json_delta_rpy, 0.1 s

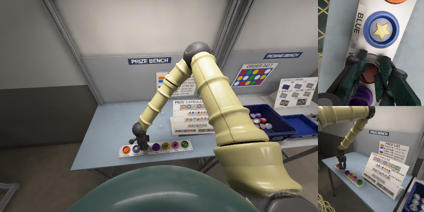R 485 41 50, -1 -1 -100, 100 -7 -1, 25. Base. Camera 130 -14 827, 69 -12 -71, -17 -99 0

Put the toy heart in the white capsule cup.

{"arm": {"position": {"x": 0.0, "y": -0.2, "z": -0.4}, "grip": 0.34}}
